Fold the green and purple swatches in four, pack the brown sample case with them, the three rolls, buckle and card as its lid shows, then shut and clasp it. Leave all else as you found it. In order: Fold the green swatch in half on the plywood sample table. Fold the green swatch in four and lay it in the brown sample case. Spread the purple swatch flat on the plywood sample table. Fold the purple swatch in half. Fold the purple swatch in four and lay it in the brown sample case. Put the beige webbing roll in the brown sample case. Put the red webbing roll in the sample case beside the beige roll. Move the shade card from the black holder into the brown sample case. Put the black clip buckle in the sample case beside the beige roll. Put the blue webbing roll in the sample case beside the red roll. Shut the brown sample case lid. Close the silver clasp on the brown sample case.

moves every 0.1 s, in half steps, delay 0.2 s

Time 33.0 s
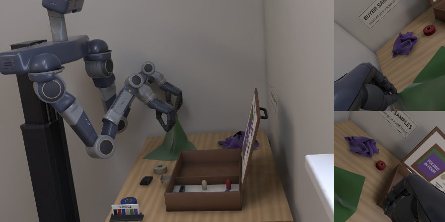C515 R489632690500600500599500486000t514542622i521549625m505548624r487551622l472553610e424632649 L499632764500600500401500514000t517462625i522450626m504453625r488453622l473451610e426639758

hold
hold
R497514506t501498500i500503500m500503501r500503500l500503500
R498534518t500491501i501513502m499513502r500507500l499511501
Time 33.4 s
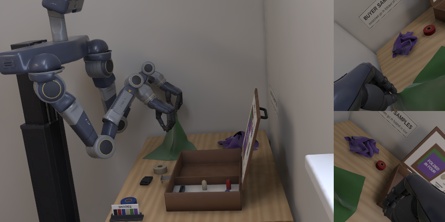C515 R489632690500600500599500486000t514538623i521549625m504549624r487551622l472553610e424632649 L499632764500600500401500514000t517462625i522450626m504453625r488453622l473451610e426639758

R498546524500498500500t501486502i501520501m500517501r500518500l500518500
R498546524t500486501i499517500m500519500l500517500
R498546522i499512499r500510499l501510499
R498548522r500507500l501506499
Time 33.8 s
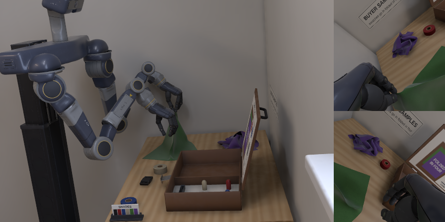C515 R490640694500600499599500487021t515528624i522563626m504563626r487563622l472566610e422634648 L499632764500600500401500514000t517462625i522450626m504453625r488453622l473451610e426639758

R498548524
R498546524l500502500
R498546524r500501500
R498546524
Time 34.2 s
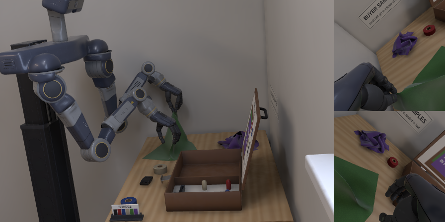C515 R490651699500600500599500487036t515521624i521572626m504572625r487572622l473575609e419635648 L499632764500600500401500513000t517462625i522450626m504453625r487453622l473451610e426639758

R498544520
R499544514
R497542508
R498538502
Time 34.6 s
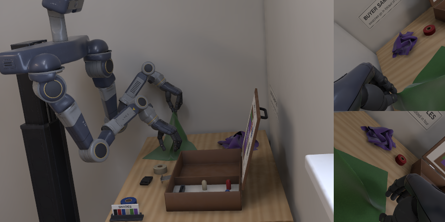C515 R490661704500600499599500487036t515521624i521572626m504572625r487573622l472575609e418636649 L499632764500600500401500513000t517462625i522450626m504453625r488453622l473451610e426639758

R498532498
R498524498502500500500
R498514500
hold
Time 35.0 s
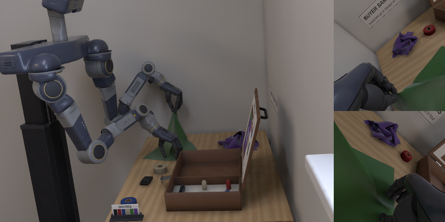C515 R490669705500600500599500487036t515521624i521572626m504572625r487573622l472575609e416636648 L499632764500600500401500514000t517462625i522450626m504453625r487453622l473451610e426639758

Ri500501500
hold
R496506498t501502500i500499500m500499500r500498500l500499500
Rt501505500i500496500m500496500r500494500l500496500
hold
Ri500495500m500496500r500494500l500495500
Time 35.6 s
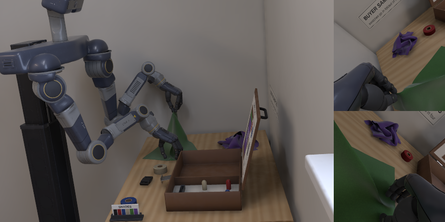C515 R490669705500600500599500487036t514521624i521572625m504572625r487572622l472575609e415637648 L499632764500600500401500514000t517462625i522450626m504453625r488453622l473451610e426639758

Rt500504500i500495500m500496500r500494500l500495500
Rt500504500i500495500m500496500r500494500l500495500
Rt500504500i500495500m500496500r500494500l500495500
Rt500505500i500495500m500496500r500494500l500495500
